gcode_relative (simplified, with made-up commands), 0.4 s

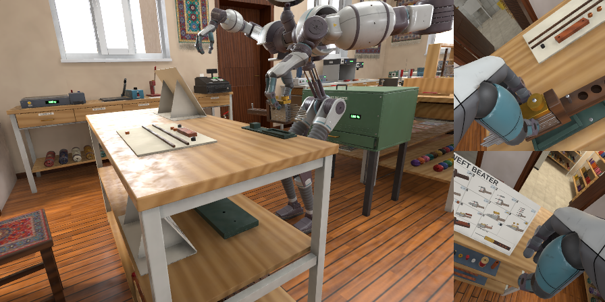R 467 -431 1196, -1 -1 -100, 100 0 -1, 30, tips 21 33 153, 30 83 154, 6 83 154. L 577 545 933, -1 0 -100, -100 -8 1, 18, tips 21 -38 153, 29 -76 155, 6 -77 154. Camera 1108 1272 1034, -39 -88 -29, -91 42 -4

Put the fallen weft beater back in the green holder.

T1 G91 G1 X0.0 Y0.0 Z0.0 A0.0 B0.0 C0.0 S29.4
T2 G91 G1 X-0.8 Y-0.6 Z-12.7 A-1.5 B-2.1 C2.5 S2.9
